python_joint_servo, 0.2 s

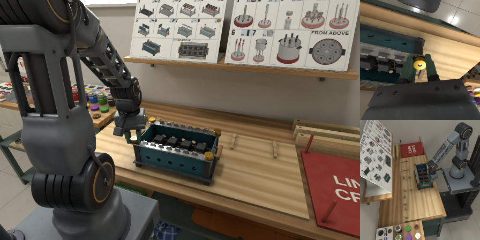R joints -14 2 138 0 40 168, 345 69 147, 0 0 -100, -43 90 0, 25. Torso joints 534. Base. Camera -120 -298 560, 79 32 -52, 36 -93 -3
arm.servo_j([-0.240, 0.040, 2.401, -0.002, 0.704, 2.937])
arm.gripper.move(0.025)
torso.move(0.534)
base.move(0.000, 0.000, 0.000)

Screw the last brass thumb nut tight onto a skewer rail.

arm.servo_j([-0.240, 0.037, 2.404, -0.002, 0.703, 2.902])
arm.gripper.move(0.040)
